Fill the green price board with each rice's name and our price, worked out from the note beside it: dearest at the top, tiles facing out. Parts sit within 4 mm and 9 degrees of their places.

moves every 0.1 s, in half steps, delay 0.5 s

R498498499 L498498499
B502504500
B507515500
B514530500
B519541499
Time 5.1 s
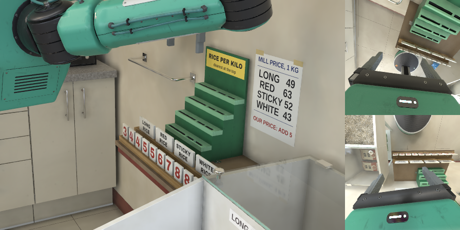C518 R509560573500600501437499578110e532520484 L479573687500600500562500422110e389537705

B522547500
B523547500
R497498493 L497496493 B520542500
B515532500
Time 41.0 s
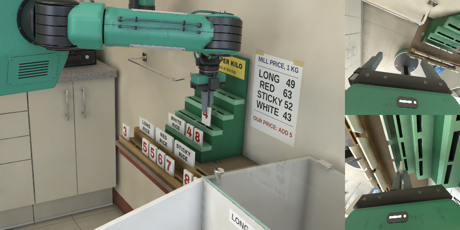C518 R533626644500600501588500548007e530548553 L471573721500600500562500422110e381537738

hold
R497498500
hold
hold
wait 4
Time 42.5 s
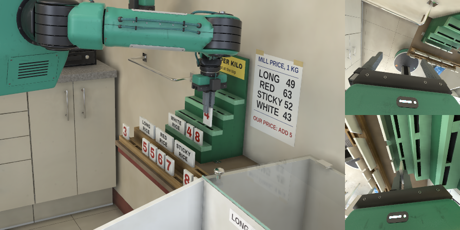C518 R534627645500600501588500547007e530548554 L471573721500600500562500422110e381537738

R497520498
R498512499
hold
hold
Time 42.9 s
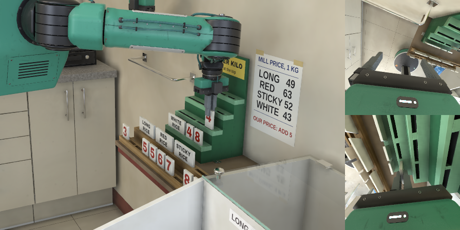C518 R535630646500600500588500548007e530550556 L471573721500600500562500422110e381537738

R498500499500498500517
hold
hold
hold
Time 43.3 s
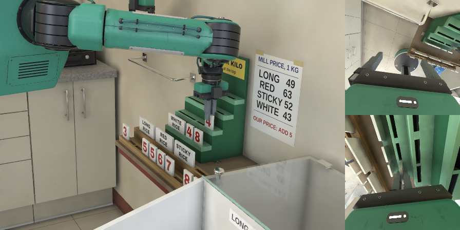C518 R535634646500600501588500548007e530552556 L471573721500600500562500422110e381537738

R497492498
R498468499
R494448498
R467454492
R439472487
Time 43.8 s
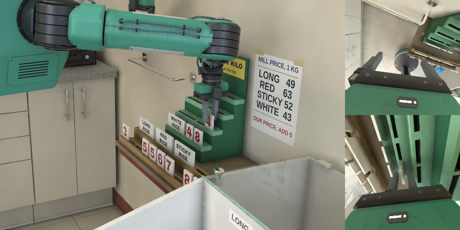C518 R535634646500600500588500548024e530552556 L471573721500600500562500422110e381537738

R419498483
R410518482
R408532482e499510509
R408536482
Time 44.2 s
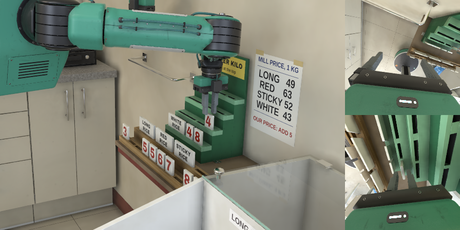C518 R534627646500600501588500548024e530549555 L471573721500600500562500422110e381537738

R411538484
R411542484
R413544485
R416546488
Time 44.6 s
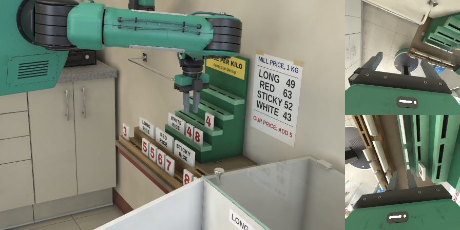C518 R516628642500600501588499548024e530549553 L471573721500600500562500422110e381537738

R428544491
R443538494
R463526496
R481514499
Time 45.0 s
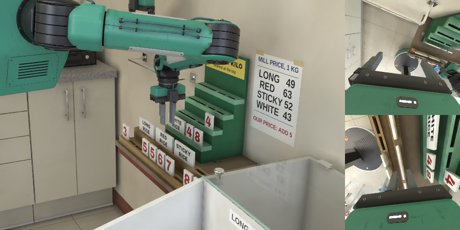C518 R497638639501600500588499548024e529553556 L471573721500600500562500422110e381537738

R493504500
hold
hold
hold
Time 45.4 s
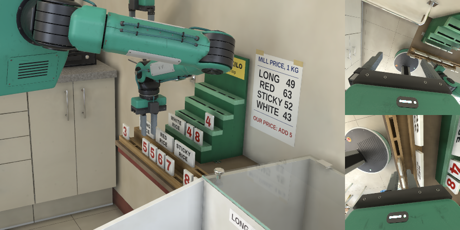C518 R482647638500600500588500548024e527561562 L471573721500600500562500422110e381537738

hold
R500498497
hold
R501500498
hold
R500498497
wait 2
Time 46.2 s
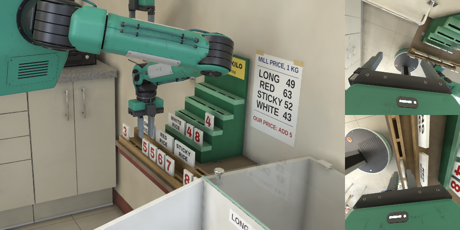C518 R481648638500600500588500548024e527562563 L471573721500600500562500422110e381537738

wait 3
R498514499
R498530499
R497534498e495516507
R500528497500502500500e496508509
R500518497e497508505
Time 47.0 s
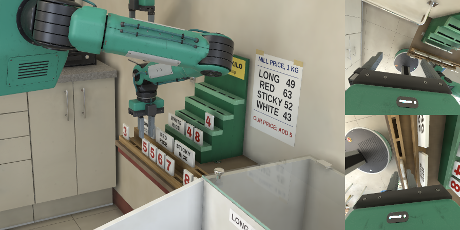C518 R481648638500600500588500548024e527562563 L471573721500600500562500422110e381537738

R498508499
hold
hold
R498498499500500500482
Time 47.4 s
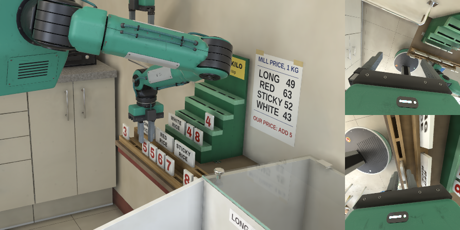C518 R481654638500600500588500548024e526565564 L471573721500600500562500422110e381537738

hold
hold
hold
hold
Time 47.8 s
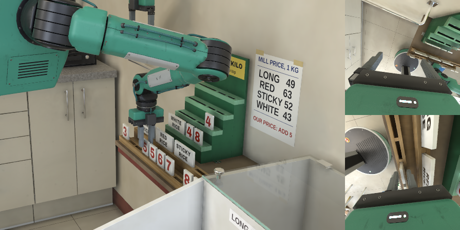C518 R481656638500600500588500548024e526566564 L471573721500600500562500422110e381537738

hold
R498484499
R500464497
R500442497
R503426500
R518418505
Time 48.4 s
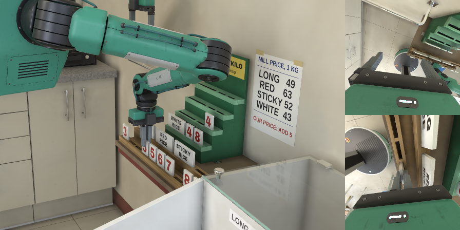C518 R481656638500600500588500547007e526566564 L471573721500600500562500422110e381537738

R539416515
R558432521
R574448527
R583460531e503470500
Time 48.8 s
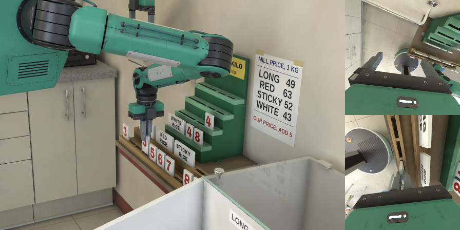C518 R481649638500600500588500548007e527562563 L471573721500600500562500422110e381537738

R586470533
R590480536
R588488534
R581494534
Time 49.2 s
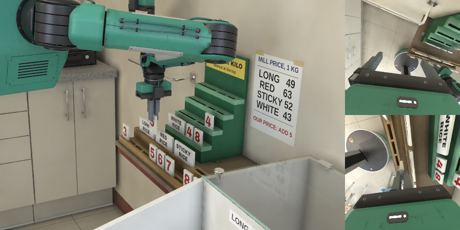C518 R489632641500600500588500548007e529553560 L471573721500600500562500422110e381537738

R570500529
R550504520
R531506514
R516504509
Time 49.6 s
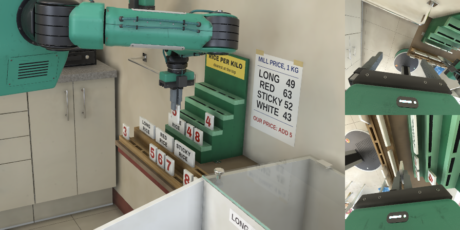C518 R509625648500600500588500548007e529548560 L471573721500600500562500422110e381537738

R506502502501500498500
R503500500
hold
hold
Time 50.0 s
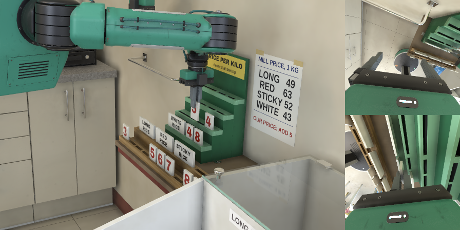C518 R524625655499600500588501547007e529549564 L471573721500600500562500422110e381537738

hold
hold
hold
hold
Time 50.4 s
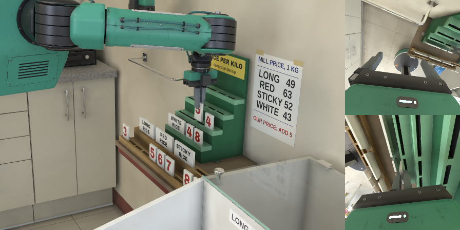C518 R527626656500600500588500548007e528550565 L471573721500600500562500422110e381537738

R506502502
R511508505
R509510504
R504510501501500498500
R498514499
R497518498
R497520498
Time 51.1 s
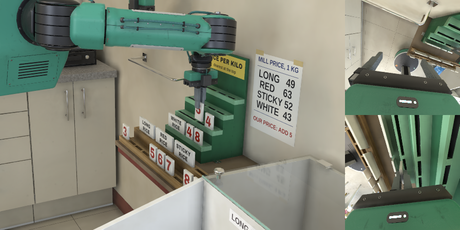C518 R527627656500600500588500548007e528550566 L471573721500600500562500422110e381537738

R498520499
R498512499
hold
hold
